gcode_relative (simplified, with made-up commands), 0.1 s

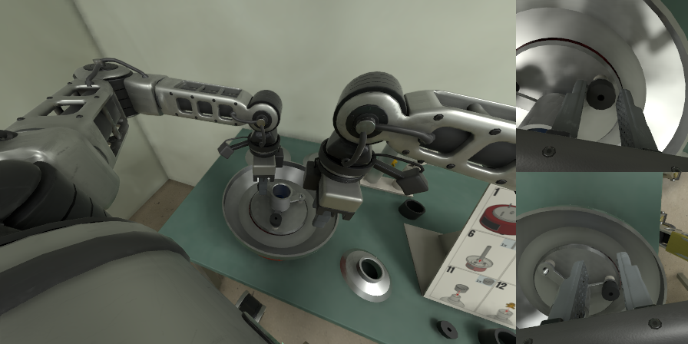R 323 54 198, 0 0 -100, -93 -37 0, 31. L 365 212 135, 0 0 -100, 82 57 0, 32. Base. Head 35 45. Camera 107 47 491, 58 41 -71, 57 -82 0

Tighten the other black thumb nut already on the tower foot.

T1 G91 G1 X0.0 Y0.0 Z0.0 A0.0 B0.0 C1.5 S31.1
T2 G91 G1 X0.6 Y0.5 Z14.1 A0.0 B0.0 C0.2 S31.9
